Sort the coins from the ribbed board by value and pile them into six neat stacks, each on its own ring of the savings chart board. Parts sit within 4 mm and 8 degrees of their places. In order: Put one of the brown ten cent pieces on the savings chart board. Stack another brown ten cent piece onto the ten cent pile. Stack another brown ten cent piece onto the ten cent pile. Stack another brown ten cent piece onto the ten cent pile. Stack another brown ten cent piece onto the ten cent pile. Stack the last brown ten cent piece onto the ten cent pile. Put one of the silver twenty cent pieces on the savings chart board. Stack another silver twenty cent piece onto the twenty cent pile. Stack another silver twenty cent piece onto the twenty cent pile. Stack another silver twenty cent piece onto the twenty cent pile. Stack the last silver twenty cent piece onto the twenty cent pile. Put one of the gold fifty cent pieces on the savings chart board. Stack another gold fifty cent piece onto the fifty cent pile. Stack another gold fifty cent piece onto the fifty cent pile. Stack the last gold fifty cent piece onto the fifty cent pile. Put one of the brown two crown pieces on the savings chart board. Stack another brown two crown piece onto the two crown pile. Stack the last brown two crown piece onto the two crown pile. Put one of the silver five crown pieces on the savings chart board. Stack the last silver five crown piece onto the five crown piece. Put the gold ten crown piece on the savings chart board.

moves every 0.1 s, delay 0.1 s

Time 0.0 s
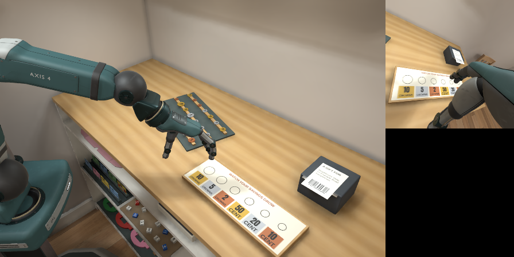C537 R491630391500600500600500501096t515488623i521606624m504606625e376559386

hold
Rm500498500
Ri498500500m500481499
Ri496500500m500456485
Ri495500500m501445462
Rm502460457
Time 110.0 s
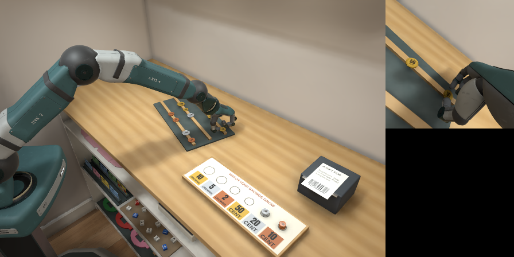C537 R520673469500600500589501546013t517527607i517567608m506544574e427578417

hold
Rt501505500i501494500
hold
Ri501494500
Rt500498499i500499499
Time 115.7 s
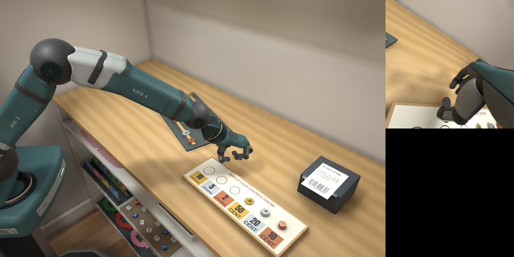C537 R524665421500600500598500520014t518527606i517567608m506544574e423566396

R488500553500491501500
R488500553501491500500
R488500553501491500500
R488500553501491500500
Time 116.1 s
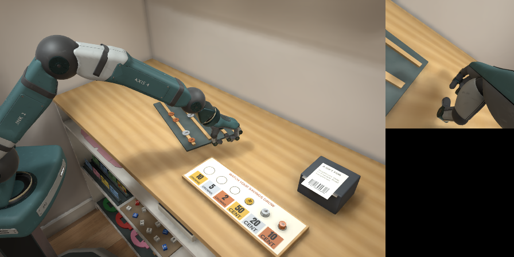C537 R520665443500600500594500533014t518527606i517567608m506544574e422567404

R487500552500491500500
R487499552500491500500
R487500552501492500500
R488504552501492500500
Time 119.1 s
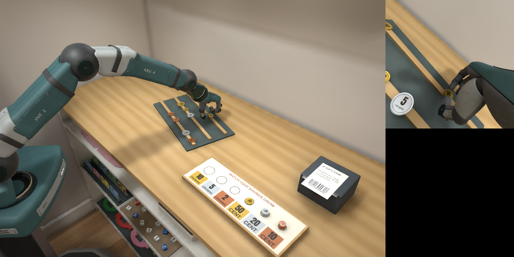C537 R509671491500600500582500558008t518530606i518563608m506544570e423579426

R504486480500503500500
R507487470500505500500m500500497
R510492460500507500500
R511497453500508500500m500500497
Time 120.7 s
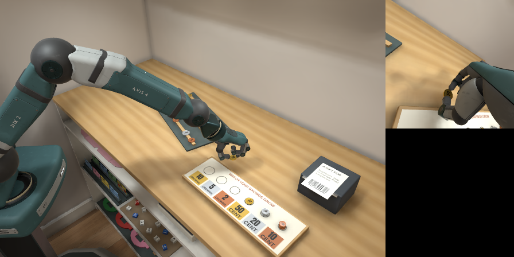C537 R525665419500600500598500517009t518530607i518563608m506545563e423566396

R512503447499509500500
R512506448500509500500
R511507454500508500500
R508506462500506500500
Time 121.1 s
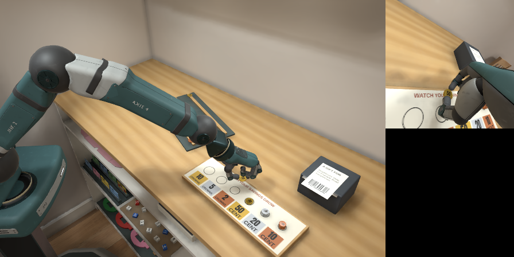C537 R530667394500600500600500502009t518530607i518563608m506545563e427568387

R505506473499504500500
R504506482500502500500
R502504491500501500500
hold
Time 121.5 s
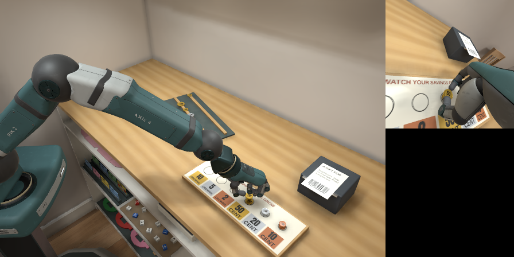C537 R532669385500600500600500497009t518530607i518563608m506545563e428570384

hold
R500500499
hold
hold
R499504500
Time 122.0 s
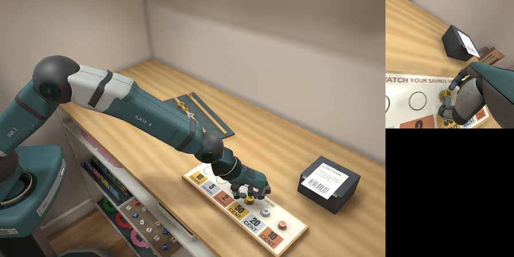C537 R532669384500600500600500497009t518530607i518563608m506545563e429570384

R499508500
R500508500
R500505500t500504498i501495498m500500499
Rt500501499i500498499m500500499
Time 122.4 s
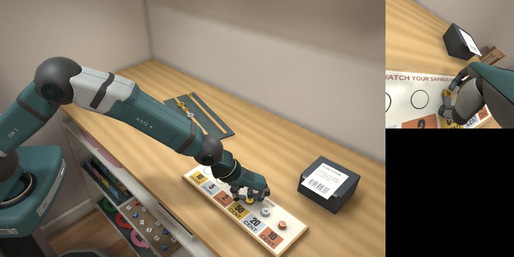C537 R532672384500600500600500497009t518530607i518563608m506545563e429571383

Rt500499500i500501500m500500501
Rt500497501i500502500m500500501
Rt500497501i500502500
Rt500499500i500502500m500499503
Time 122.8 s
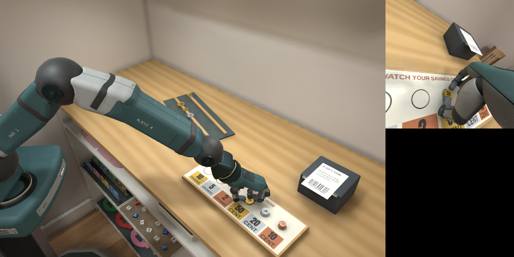C537 R532672384500600500600500497011t518528607i518564608m506545564e430571383

Rt500499499i500503500m500500506
R500496499m500500506
R500492500m500500506
R498489504m500499505
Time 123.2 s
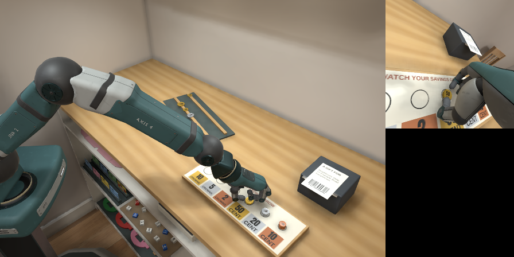C537 R532671384500600500600500497014t518527606i518567608m506544570e429571383

R496488510500499500500
R492487519500497500500
R488488528500495500500
R485493538500493500500
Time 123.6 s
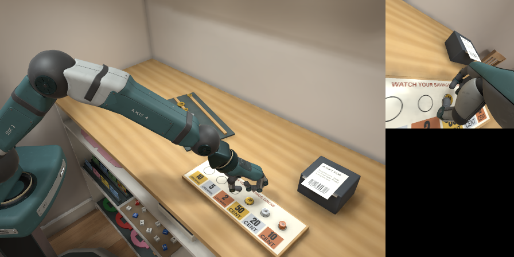C537 R530666390500600500600500500014t518526606i518567608m506543574e426568385

R482498546500492500500
R481500548500491500500
R480500549500491500500
R480500550500491500500
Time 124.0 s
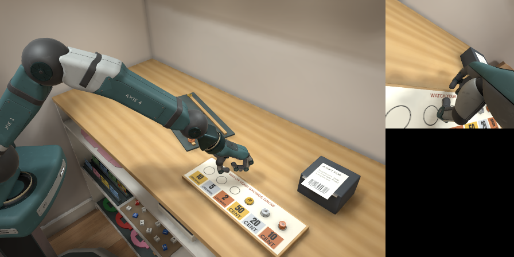C537 R522665408500600500599500512014t518526606i518567608m506543574e422564392

R480500550500491501500
R480499550500491501500
R480500550500491500500
R480500550500490500500
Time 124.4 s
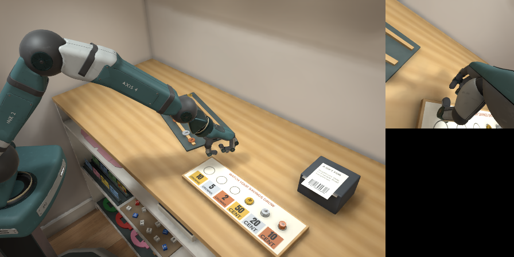C537 R514665429500600500597500526014t518526606i518567608m506543574e418561399

R480500550500490500500
R480500550501491500500
R480500550501491500500
R479500550500491500500
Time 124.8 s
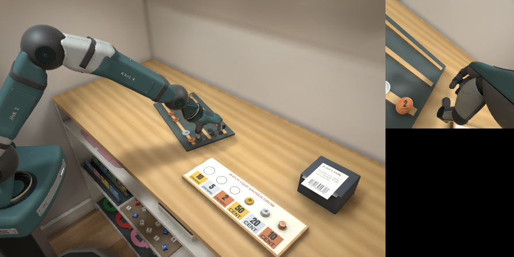C537 R506665450500600500592500540014t518526606i518567608m506543574e415561406

R479500550500490500500
R479500550500491500500
R479500549500491500500
R479500549500491500500
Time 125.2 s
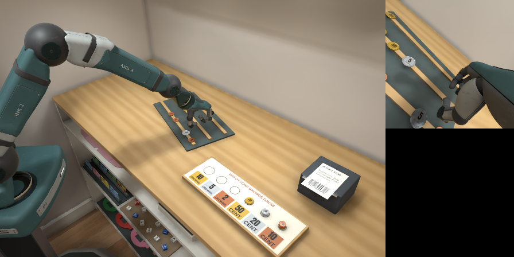C537 R498665471500600500585500552014t518526606i518567608m506543574e413562414

R479501549500491500500
R480503550501492500500
R480506549501492500500
R481507542500493500500
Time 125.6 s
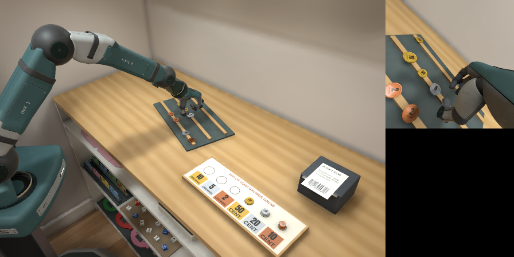C537 R490666492500600500577500563014t518526606i518567608m506543574e412566422

R484507535500494500500
R489507525501496500500
R493507516501498500500
R496504508500499500500
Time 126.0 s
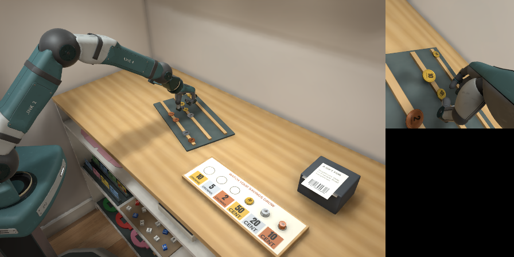C537 R485669505500600500572500569014t518526606i518567608m506543574e412571430

hold
hold
hold
R500504500
R500508500
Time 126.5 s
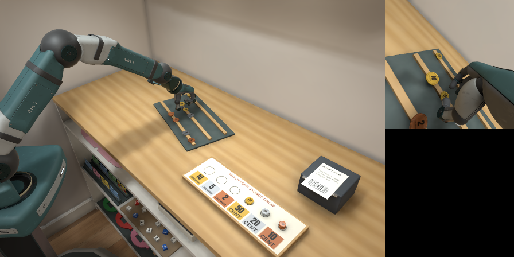C537 R484670506500600500572500570014t518526606i518567608m506543574e412572431

R500508500
R500505499
hold
R500501500
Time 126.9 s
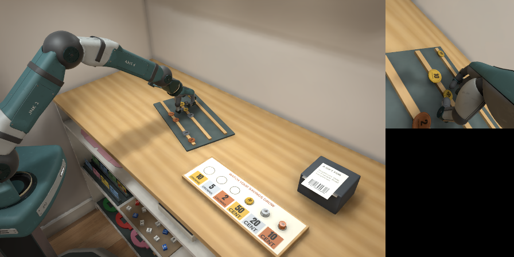C537 R484673506500600500572500570014t518526606i518567608m506543574e412573432

Rt500505500i500495500
R500500500
Ri500494500
Rt499500500i500499499
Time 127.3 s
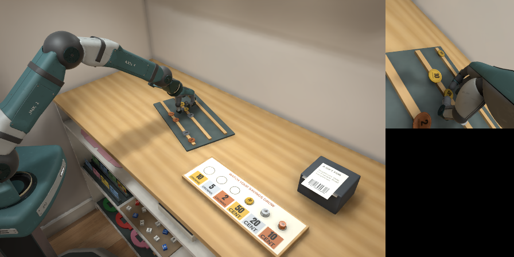C537 R484673506500600500572500570009t518530607i518564608m506543574e413573432

Rt500500499i501497498
Rt500502498i501496498m500500497
R500499500t501504498i501495498
R500496500m500500497
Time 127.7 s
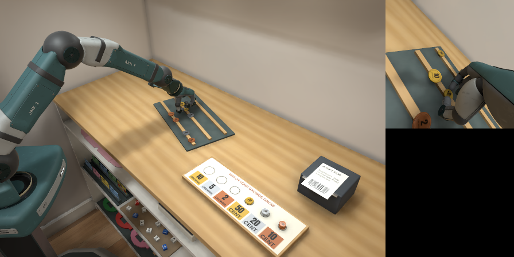C537 R484673506500600500572500570009t518529607i518563608m506543572e413573432

R500492499t501506497i501493497m500500497
R501489496t500506497m500500497
R504487490500501500500m500500497
R508486481500503500500
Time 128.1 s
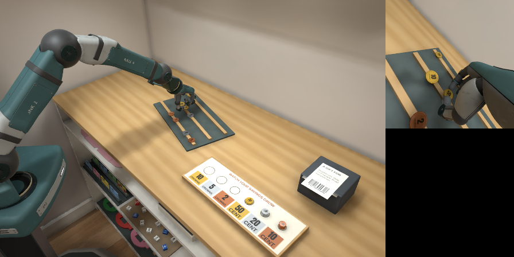C537 R484669505500600500572500569008t518530607i518563608m506543568e412572431

R511487471500505500500m500500497
R516491462500507500500
R519497455500508500500m500500497
R520500452500509500500
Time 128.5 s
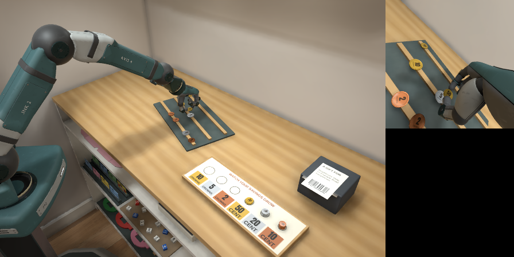C537 R490665492500600500578500563008t518530607i518563608m506543565e411566424

R520500451500509500500
R521500451499509500500m500501499
R521500451499509500500
R521500450500509500500
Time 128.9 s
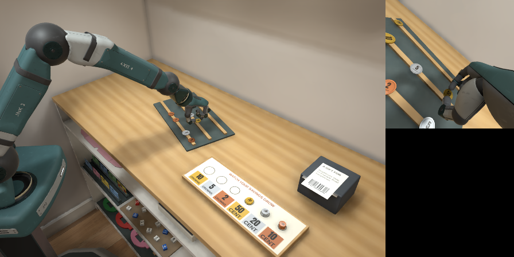C537 R498665471500600500585500552009t518530607i518563608m506544563e413563416

R521499450500510500500
R521499450500510500500
R521500450499509500500
R520500450499509500500
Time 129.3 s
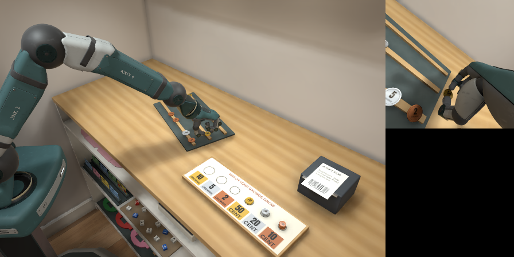C537 R506665450500600501592500539009t518530607i518563608m506544563e415561408

R520500450500510500500
R521500450500510500500
R521500450499509500500
R520500450499509500500
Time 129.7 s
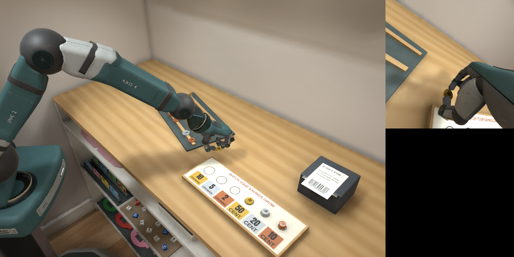C537 R514665430500600500597500525009t518530607i518563608m506544563e417561401

R520500450500509500500
R520500450500509500500
R520500450500509500500
R520502449500509499500
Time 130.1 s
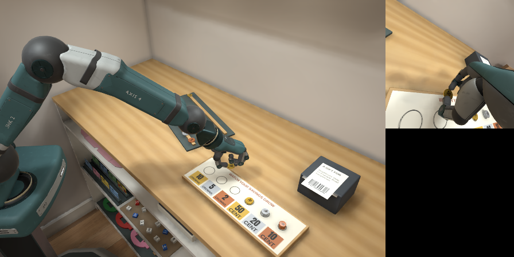C537 R523665409499600500599501512009t518530607i518563608m506544563e421563394

R519504451500508499500
R517506457500507500500
R514506464500506500500
R510506474500504500500
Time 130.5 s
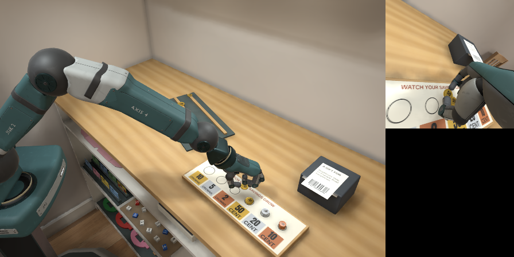C537 R530667390499600500600501500009t518530607i518563608m506544563e426567387

R506505483500502499500
R502503491500501499500
hold
hold
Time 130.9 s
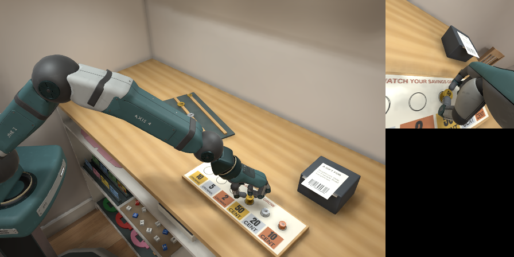C537 R532669384500600500600500496009t518530607i518563608m506544563e428570384

hold
R500504499500500500500i501494498m500501500
R500508499
R500508500
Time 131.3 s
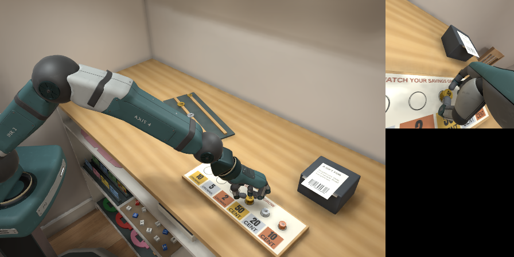C537 R532670384500600500600500496009t518530607i518563608m506545563e428570383

R499505500t501504498i501495498
R499502500t500501499i500498499
Rt500499500i500501500
Rt500497501i500503500
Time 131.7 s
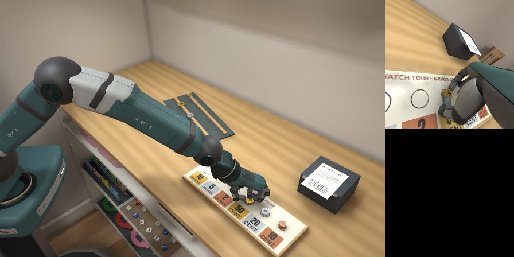C537 R532672384500600500600500496009t518530606i518563609m506545563e429571383

hold
Rt500499500m500499504
Rt499499499i499502499m500500506
R500496500m500500506
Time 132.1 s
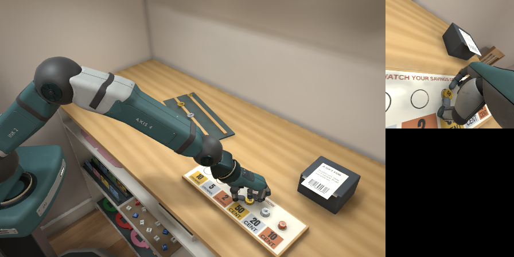C537 R532672384500600500600500496013t518528607i518566608m506544567e429571383

R500492501m500500506
R499490505500499500500m500499505
R497489510500498500500
R494489520500496500500m500499502
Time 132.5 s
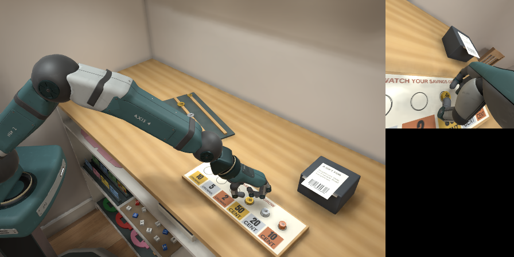C537 R532668385500600500600500497014t517527606i517567608m506544573e428570384

R490490530500495500500
R487493540500493500500
R486497548500492500500
R485500551500491501500
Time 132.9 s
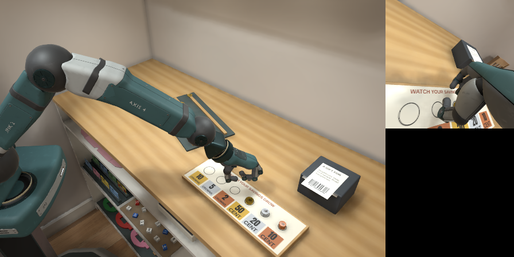C537 R528665399501600500600499506013t517527606i517567608m506543574e425566388

R484501552500491501500
R484500553500491500500
R484499553500490500500
R484500553500490500500
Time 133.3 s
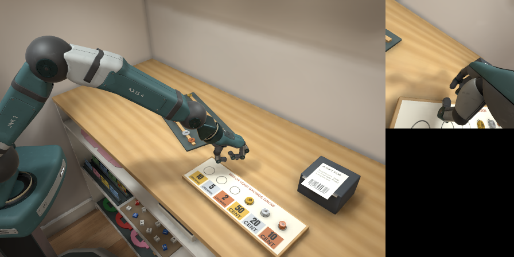C537 R521665421500600500598500520013t517527606i517567608m506543574e422564396

R484500553500491500500
R484500552501491500500
R484500553500491500500
R484500553500491500500
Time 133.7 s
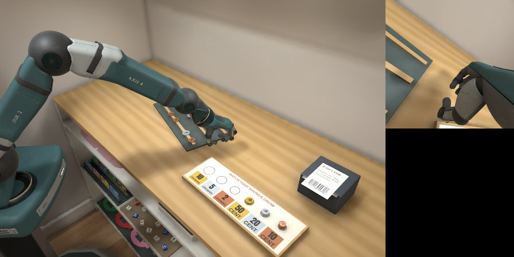C537 R515665443500600500594500534013t517527606i517567608m506543574e420564404

R484500553500491500500
R483500552500491500500
R483500552500491500500
R484500553501491500500
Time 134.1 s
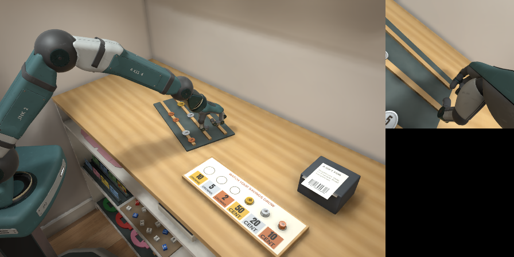C537 R509665465500600500588500547013t517527606i517567608m506543574e418566412

R484500552501492500500
R483500552500492500500
R483500552500491500500
R483500552500492500500
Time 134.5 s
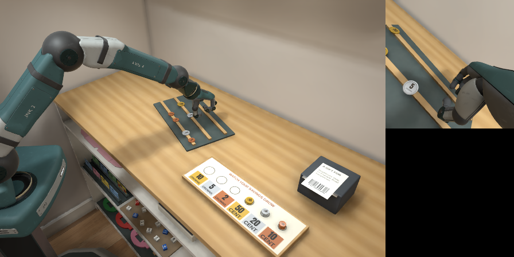C537 R502665487500600500581500558013t517527606i517567608m506543574e417570421

R483500552501492500500
R484500551501492500500
R484500551500492500500
R483503551501493500500
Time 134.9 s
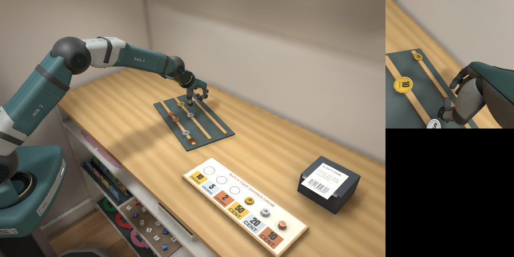C537 R496665509500600499574501567013t517527606i517567608m506543574e417577431

R483506550501493500500
R486507544501494500500
R488508537501495500500
R491507526501496499500
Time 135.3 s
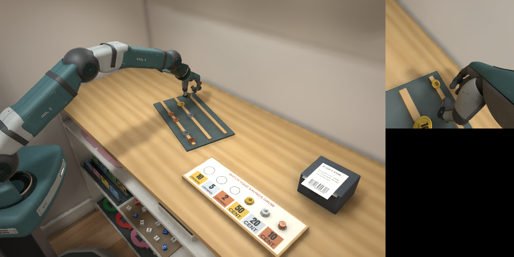C537 R490668529500600499567501574013t517527606i517567608m506543574e417588442

R495507516
R497504508
R498501503500500500500
R499499500
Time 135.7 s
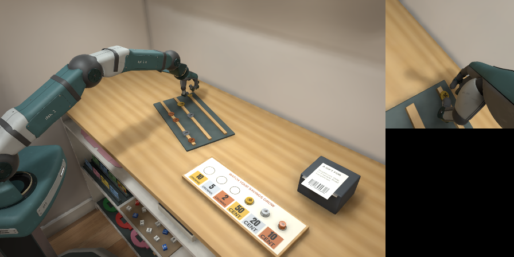C537 R488670536500600500565500576013t517527606i517567608m506543574e417595446

hold
R501501500
R500504500
R500508499
